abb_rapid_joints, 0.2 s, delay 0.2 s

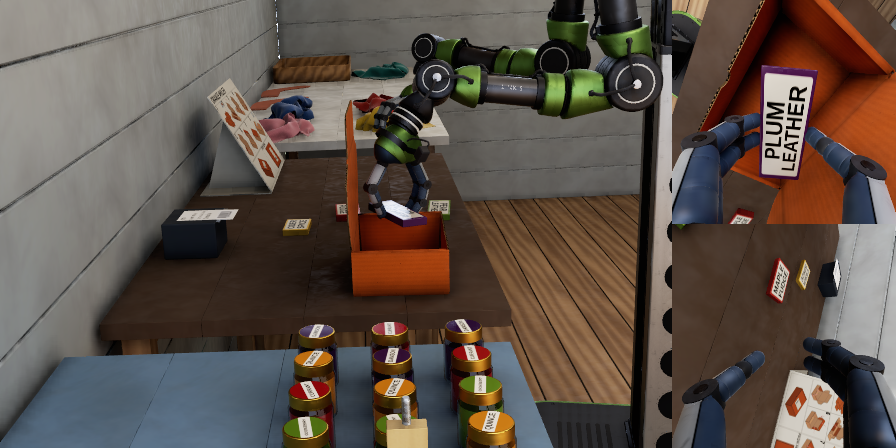R joints 24 -2 102 13 -95 -67, 516 -273 936, 57 57 -59, 42 42 81, 42, tips 0 -30 145, 12 29 147, -12 29 147. L joints 11 -18 116 -20 -60 -148, 410 316 902, 5 1 -100, 79 62 5, 45, tips 0 30 145, 12 -31 147, -12 -31 146. Torso joints 738. Base. Camera 167 1892 1326, 21 -94 -27, -98 -21 -5
T_ROB_R: MoveAbsJ [23.9,-2.0,101.9,12.7,-94.5,-67.3], vmax, fine, tool0;
T_ROB_R: g_MoveTo 41.7;
T_ROB_R: Set_thumb [0.0,-29.9,145.4];
T_ROB_R: Set_index [11.5,29.0,146.6];
T_ROB_R: Set_middle [-11.5,28.9,146.6];
T_ROB_L: MoveAbsJ [10.7,-17.8,115.9,-19.8,-59.8,-148.2], vmax, fine, tool0;
T_ROB_L: g_MoveTo 44.7;
T_ROB_L: Set_thumb [0.0,30.3,145.1];
T_ROB_L: Set_index [11.5,-31.5,146.6];
T_ROB_L: Set_middle [-11.5,-31.4,146.4];
Set_torso [737.8];
Set_base [0.0,0.0,0.0];

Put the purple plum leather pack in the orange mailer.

T_ROB_R: Set_thumb [0.0,-29.2,145.5];
T_ROB_R: Set_index [11.5,29.5,146.5];
T_ROB_R: Set_middle [-11.5,29.1,146.5];
T_ROB_L: MoveAbsJ [10.8,-17.3,109.3,-21.1,-54.1,-145.7], vmax, fine, tool0;
T_ROB_L: g_MoveTo 30.1;
T_ROB_L: Set_thumb [0.0,15.2,141.6];
T_ROB_L: Set_index [11.5,-18.7,144.0];
T_ROB_L: Set_middle [-11.5,-19.4,144.3];
Set_base [0.1,-0.1,0.0];
